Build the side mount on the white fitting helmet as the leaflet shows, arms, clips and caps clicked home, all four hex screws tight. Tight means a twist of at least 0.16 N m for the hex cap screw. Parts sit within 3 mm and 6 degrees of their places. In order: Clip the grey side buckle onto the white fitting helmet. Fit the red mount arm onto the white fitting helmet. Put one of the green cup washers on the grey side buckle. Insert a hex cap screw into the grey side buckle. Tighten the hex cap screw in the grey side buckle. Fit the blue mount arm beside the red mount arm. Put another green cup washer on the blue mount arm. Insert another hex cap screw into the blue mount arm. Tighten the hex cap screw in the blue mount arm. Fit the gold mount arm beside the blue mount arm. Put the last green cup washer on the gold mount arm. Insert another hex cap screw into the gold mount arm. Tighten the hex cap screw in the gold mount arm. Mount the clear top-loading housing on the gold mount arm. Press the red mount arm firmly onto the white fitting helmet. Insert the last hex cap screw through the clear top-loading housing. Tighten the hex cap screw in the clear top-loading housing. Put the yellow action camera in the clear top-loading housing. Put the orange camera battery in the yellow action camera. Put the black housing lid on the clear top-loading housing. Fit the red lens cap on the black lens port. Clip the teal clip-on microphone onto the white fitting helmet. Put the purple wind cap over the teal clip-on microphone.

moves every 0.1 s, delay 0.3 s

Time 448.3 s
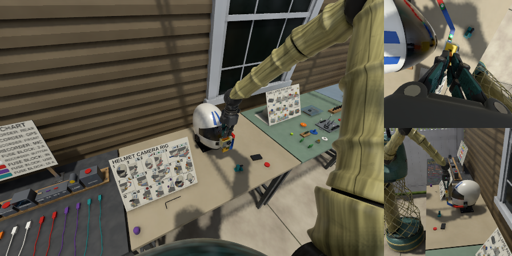C540 R551644411500600500542499409008e591495344 E485540

hold
R500500500
R500501500
R500503499
R499505499
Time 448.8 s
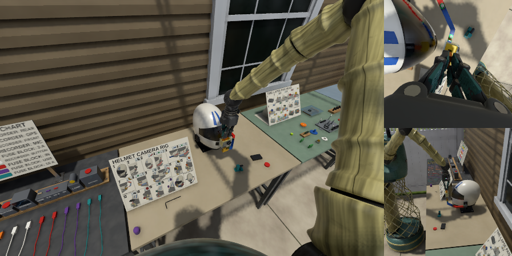C540 R551645411500600500542500409008e591495345 E485540

R499505500
R500499500
hold
hold
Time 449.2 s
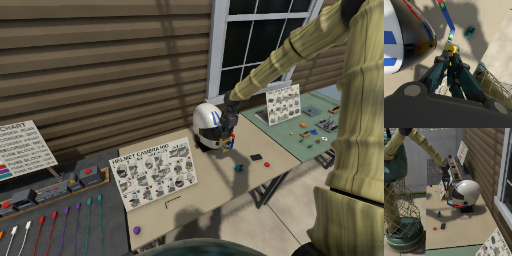C540 R551646411500600500542500409008e591496346 E485540

hold
hold
hold
R500501500
